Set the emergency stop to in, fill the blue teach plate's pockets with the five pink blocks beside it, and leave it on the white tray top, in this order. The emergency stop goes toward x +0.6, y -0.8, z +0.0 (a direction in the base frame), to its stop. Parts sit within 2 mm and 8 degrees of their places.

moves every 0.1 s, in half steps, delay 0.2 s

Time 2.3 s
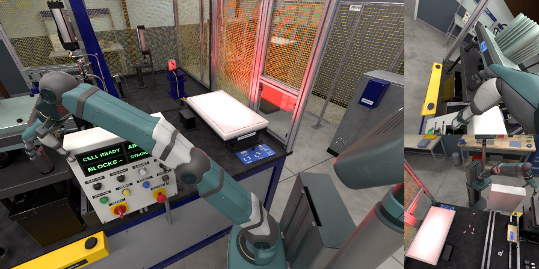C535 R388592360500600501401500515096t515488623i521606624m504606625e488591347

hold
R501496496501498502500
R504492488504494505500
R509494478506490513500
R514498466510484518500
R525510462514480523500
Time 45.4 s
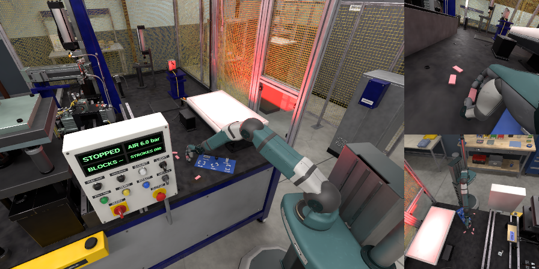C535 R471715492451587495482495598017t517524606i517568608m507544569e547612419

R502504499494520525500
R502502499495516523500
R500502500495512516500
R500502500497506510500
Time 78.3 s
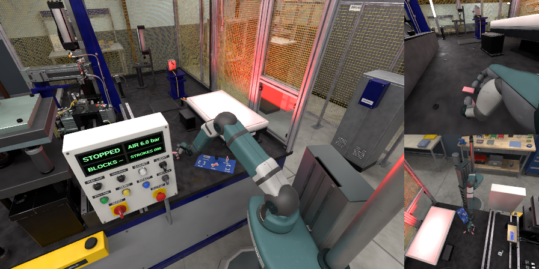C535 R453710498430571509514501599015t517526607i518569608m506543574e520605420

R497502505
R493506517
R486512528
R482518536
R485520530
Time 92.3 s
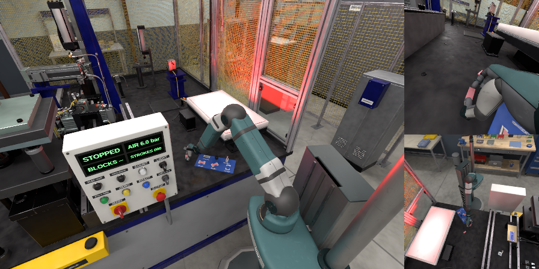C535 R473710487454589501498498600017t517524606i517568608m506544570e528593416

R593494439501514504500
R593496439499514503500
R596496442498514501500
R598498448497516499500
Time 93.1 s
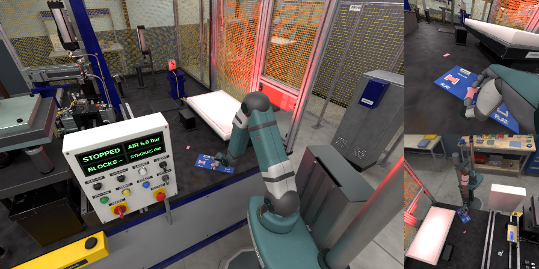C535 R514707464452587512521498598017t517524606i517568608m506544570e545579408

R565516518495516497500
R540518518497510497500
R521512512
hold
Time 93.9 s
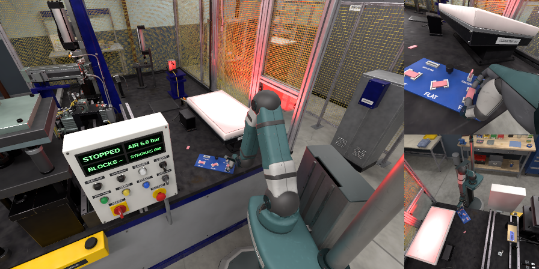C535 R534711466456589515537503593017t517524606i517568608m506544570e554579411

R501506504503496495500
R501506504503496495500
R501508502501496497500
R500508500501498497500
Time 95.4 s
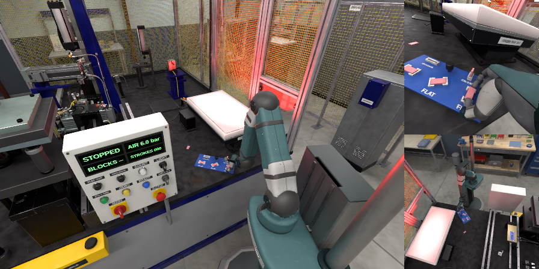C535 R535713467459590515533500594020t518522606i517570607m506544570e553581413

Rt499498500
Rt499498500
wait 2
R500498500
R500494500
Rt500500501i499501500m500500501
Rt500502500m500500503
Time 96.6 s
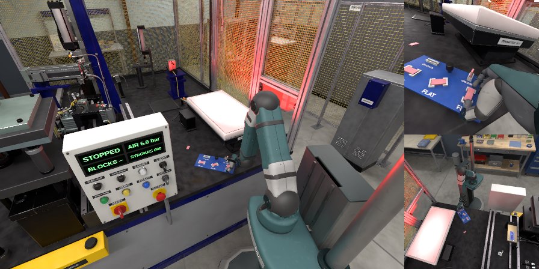C535 R535712466459590515533500594023t517521606i517572608m506544572e554581413

hold
Rt500503500i500495500
Ri500495500
Ri500495500
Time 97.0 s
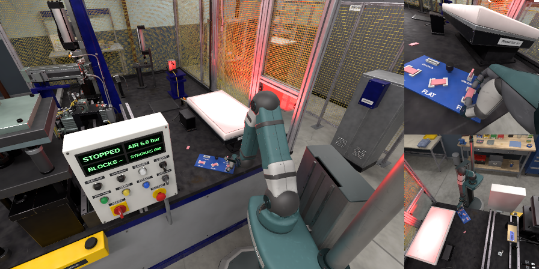C535 R535712466459590515533500594016t517525606i518567608m506544574e554581413

Rt500503500i500495500
Rt500504500i500495500
Ri501495500
Rt501504500i501495500
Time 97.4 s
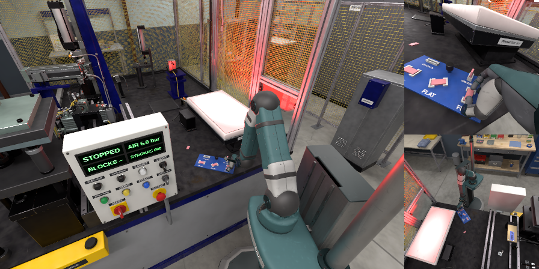C535 R535712466459590515533500594010t517528607i518561608m506544574e554581413

Rt501504500i501495500
Rt500504500i500495500
Rt500504500i500495500
Rt500504500
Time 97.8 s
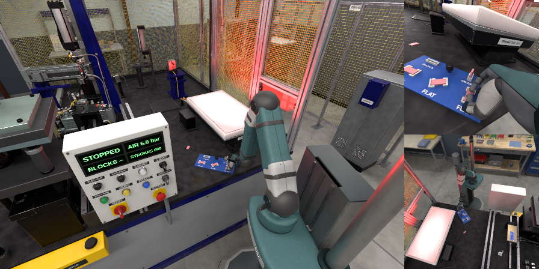C535 R535712466459590515533500594002t518533607i519555608m506544574e554581413

hold
Rt500504500
hold
Rt500504500
Rt500505499
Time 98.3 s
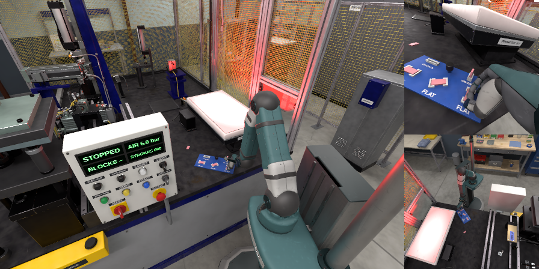C535 R535712466459590515533500594000t518538607i519552608m506544574e554581413

Rt500502498i501497498m500500499
Rm500500498
R500498500m500500497
R500494500i500498499m500500497
R500492500
R500490500
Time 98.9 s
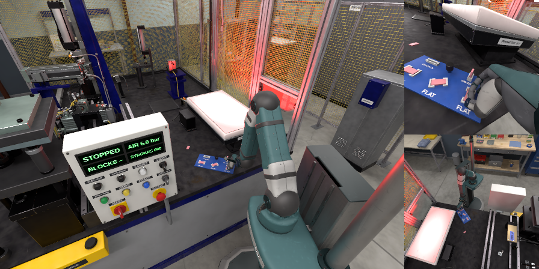C535 R535712467459590515533500594000t518539606i520551608m507544572e554580413

R500490500m500500499
hold
hold
hold
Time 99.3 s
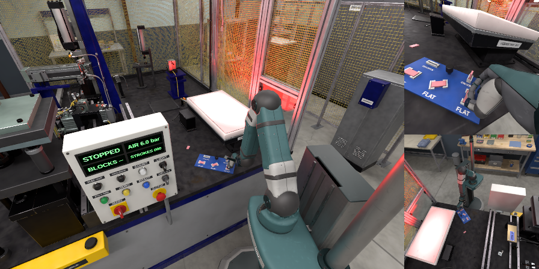C535 R535710467459590515533500594000t518539606i519551608m507544570e554579411

R497502499496500499500
R497502499493500498500
R500502500493498498500
R500502500493498498500
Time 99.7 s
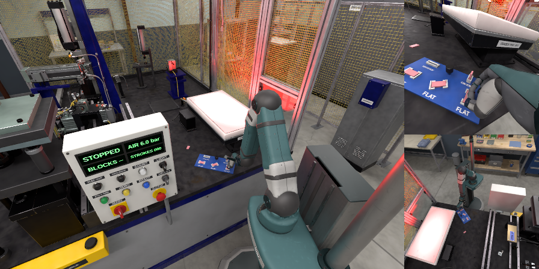C535 R535710466459590514533501594000t518539606i519551608m507544569e554579410

R499504498493500498500
R499504498491500499500
R499506498491498499500
R499506498493498498500
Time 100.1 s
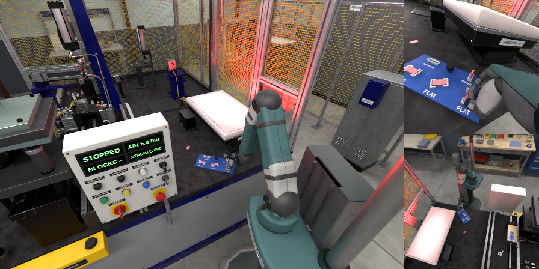C535 R535711466460591509533505594000t518539606i519551608m507544569e554578410

R500508500
R500508500
R500506500
hold
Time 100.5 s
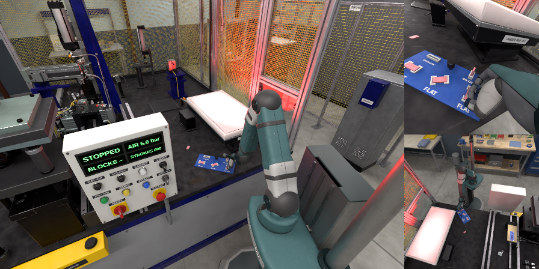C535 R535712466461592504532510594000t518539606i519551608m507544569e554578410

hold
Rt500501500i500501500
Rt500493502i499509501m500500502
Rt499485501i498517501m500499504
Rt499483500i498517500
Rt499485500i497519500m500500502
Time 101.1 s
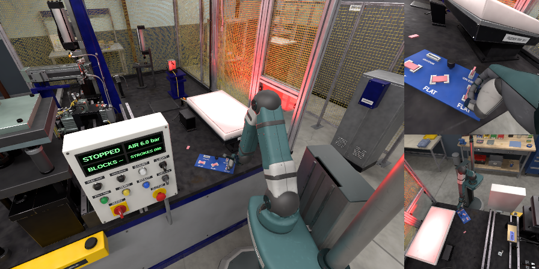C535 R535713466461592504532509594000t518539606i519552607m507544570e554579411

Rt500493500i498516500m500500502
Rt500498500i498512501
hold
Ri500497501
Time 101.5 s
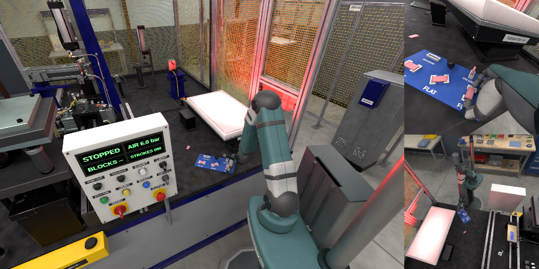C535 R535713466461592504532509594023t517521607i517573606m507543573e554579411

Ri501494501
hold
hold
R497486492503500501500t499497500i499503500
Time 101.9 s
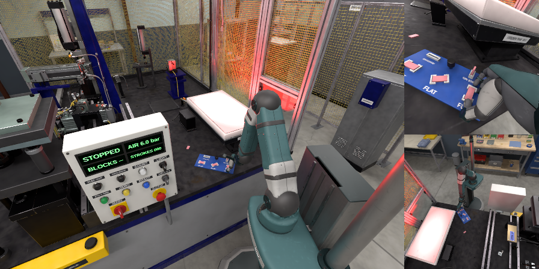C535 R535713466461592504532510594024t517521607i516576608m507543575e554579411

R489472485506500504500
R463464483511500509500
R438462491515496514500
R422472518513494514500t500499500
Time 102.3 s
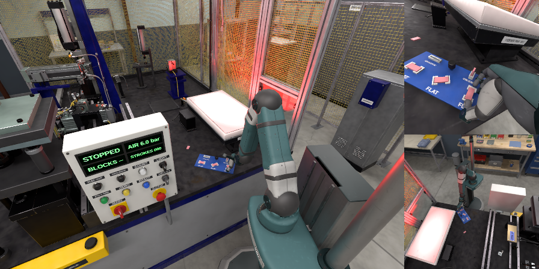C535 R534710464460591506532508594026t516519607i516576608m507543575e554577408

R415482543511492513500
R414492559508492510500
R417496566505494509500
R421498571503494508500
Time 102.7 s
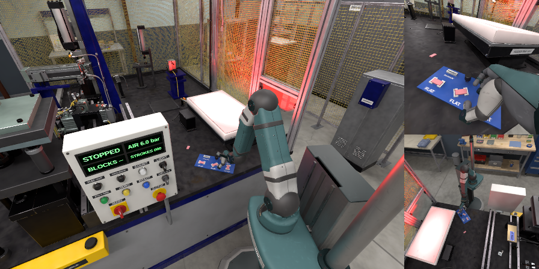C535 R518704468451586513528502596028t516518607i516577608m507543575e548576406

R424502574502496506500
R426506576502496506500
R426508576503496508500
R426510576504498507500
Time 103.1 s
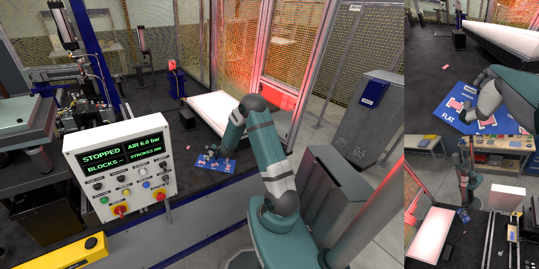C535 R501703483446583512523501597028t516517607i516577608m507543575e541583411

R428512575503498508500
R431514572503500508500
R436518562503500509500
R454520545503500508500
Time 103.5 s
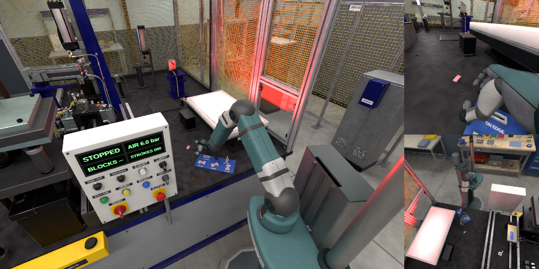C535 R485706499442580512521501598028t516517607i516577608m507543575e534593419

R470518529502500506500
R486510513
hold
hold
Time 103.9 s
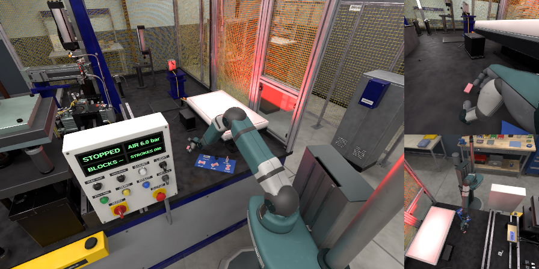C535 R474709509438577513521501598028t516517607i516577608m507543575e529603424

hold
R498504513
R496508527500502500500
R493516536
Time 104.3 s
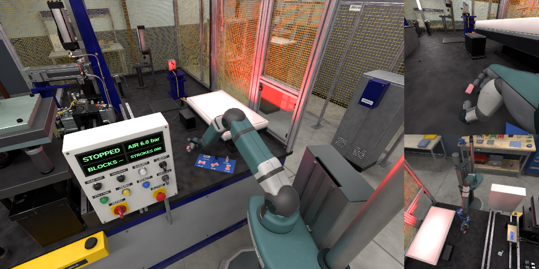C535 R473710509438577513521500598028t516517607i516577608m507543575e529603424

R494520538
R496522527
R500520513
R501512504
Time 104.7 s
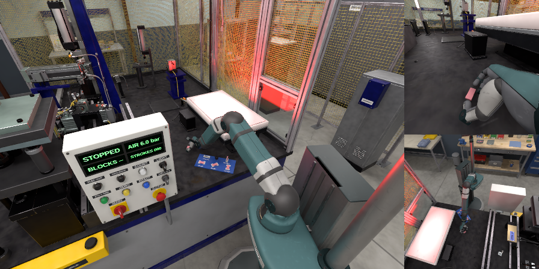C535 R472713516438577514522501597028t516517607i516577608m507543575e528609427

R502506499501500502500
hold
R502502499500500500500
Rt501505500i501495500
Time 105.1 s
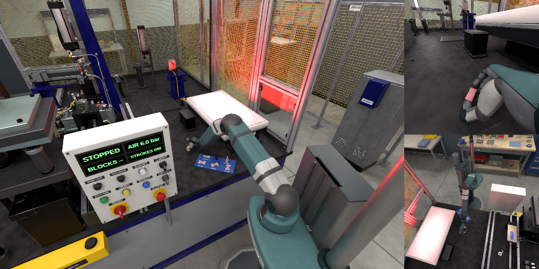C535 R472715518438577514523500597028t516517607i516577608m507543575e528612428

hold
Ri501495500
Ri500495500
Ri500495500
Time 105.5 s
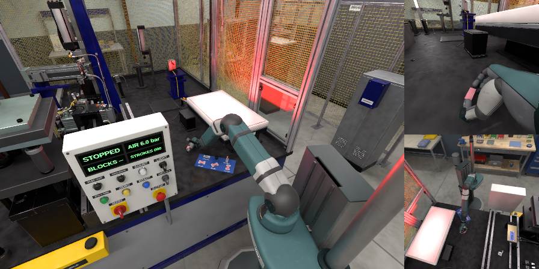C535 R472715518438577515523500597022t517521607i517572608m507543575e528612428

Rt499501500i500495500
Rt499497500i501495500
Rt499500500i500499500
Rt500502499m500500498
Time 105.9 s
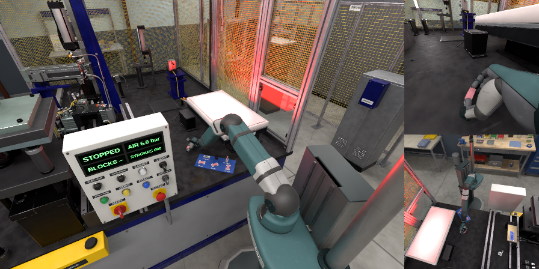C535 R472715518438577514523500597018t517522607i517567608m507543575e528612428

Rm500500497
Rt500503499i500499499
Rt500502500i500498499m500500497
Rt500501500
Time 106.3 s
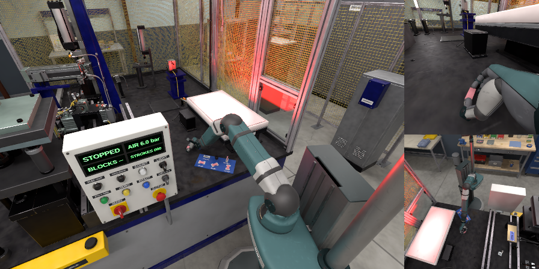C535 R472715518438577514523500597017t517523606i517567608m507543572e528612428

hold
Rm500500499
hold
R500496500
R499492498
R498490494503496497500
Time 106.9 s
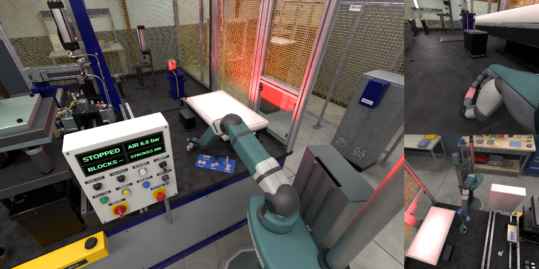C535 R472715518438577514523500597017t517524606i517567608m507543570e528612428

R499490490506492492500
R499490485508486487500
R498488482511482482500
R498488475514478478500
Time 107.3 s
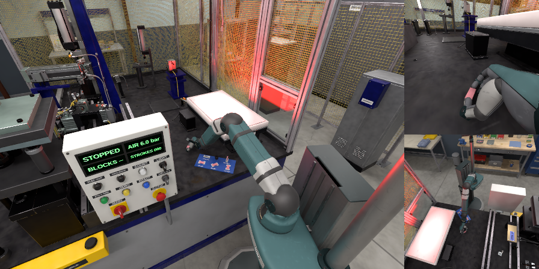C535 R472714516439578514520497598017t517524607i517567608m507543570e528610427

R497488472515476476500
R497490472515476476500
R497492472515476476500
R495492472515476476500
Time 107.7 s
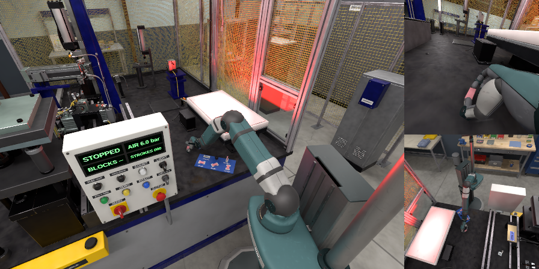C535 R472711512450585514503486599017t517524607i517567608m507543570e528606425

R494492470515476476500
R496492470518476477500
R496494470518476477500
R494494470515476476500
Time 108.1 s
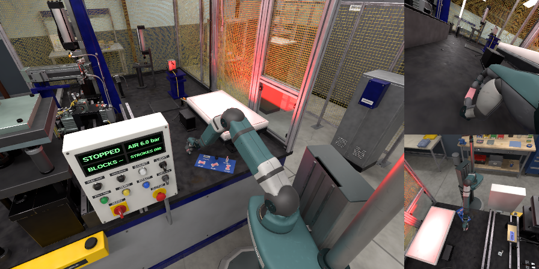C535 R472710506463592516482476595017t517524607i517567608m507543570e528602422

R494494470515476476500
R495496468517476475500
R494496468518476477500
R494498468516476478500
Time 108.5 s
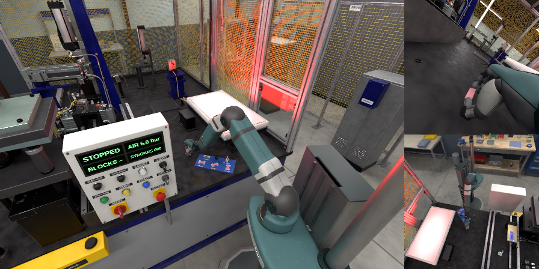C535 R472709500476594523460469586017t517524607i517567608m507543570e527598419

R496498470518476477500
R496498470518476477500
R495500468518476477500
R495500468518476477500
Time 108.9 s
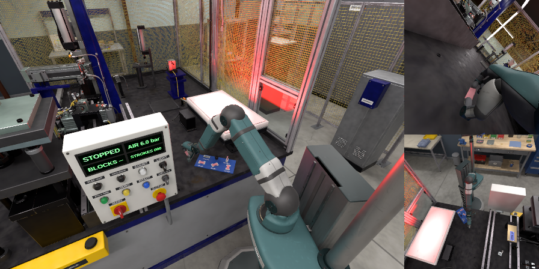C535 R472708494488594532440467573017t517524607i517567608m507543570e526595416

R496500470518476477500
R496502470518476477500
R498504469518476479500
R498504469520476478500
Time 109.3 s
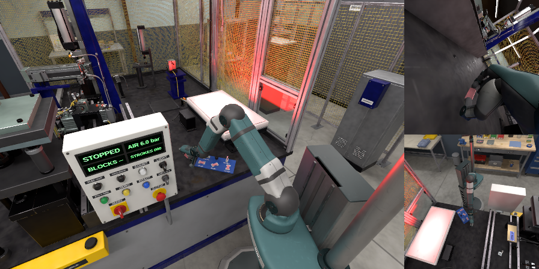C535 R471708487497590544423470556017t517524607i517567608m507543570e525593413

R498504469520476478500
R498504469518478479500
R499506471518478479500
R498508469520476478500
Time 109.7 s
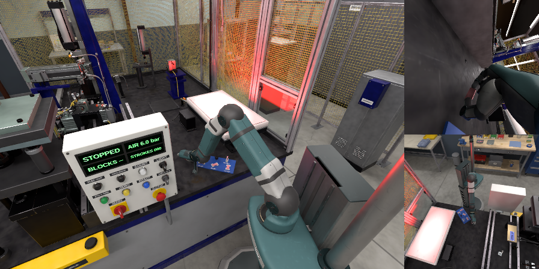C535 R471708481502582557410477537017t517524607i517567608m507543570e523592411

R500508468522476478500
R500508470521478480500
R501508472521478480500
R500510475519480481500
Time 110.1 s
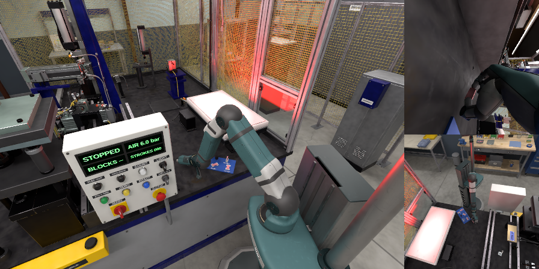C535 R471709475504572569402488518017t517524607i517567608m507543570e521592409

R501510477518482483500
R501510483513488489500
R501512489508492493500
R500508494
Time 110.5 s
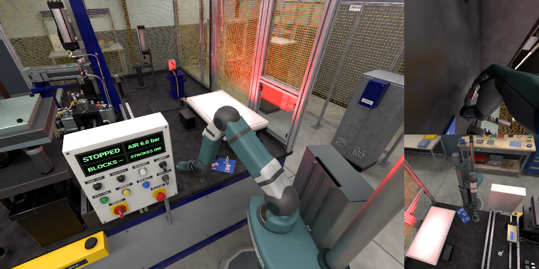C535 R471711470502561579400500502017t517524607i517567608m507543570e519593408

R499502498501498497500
R500500500
hold
hold
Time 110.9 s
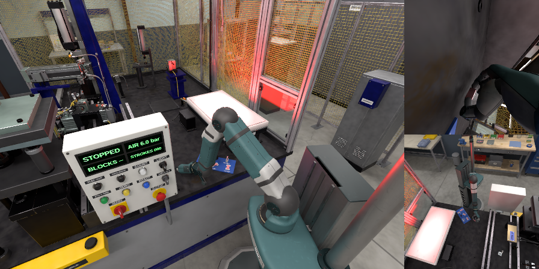C535 R471712468501557582400503499017t517524607i517567608m507543570e518594408

R498506501
R498510501499500498500
R498508501
hold
